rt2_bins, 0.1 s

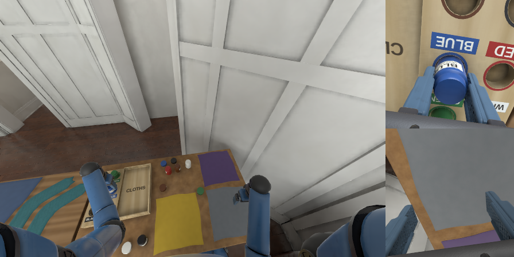R 336 -287 114, 0 0 -100, 0 100 0, 94. L 452 488 65, 0 0 -100, -13 99 0, 41. Base. Camera 132 -3 875, 71 -3 -71, -4 -100 0

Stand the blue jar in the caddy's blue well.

0 128 128 128 128 128 128 0 128 128 126 128 128 128 160 128 128 128
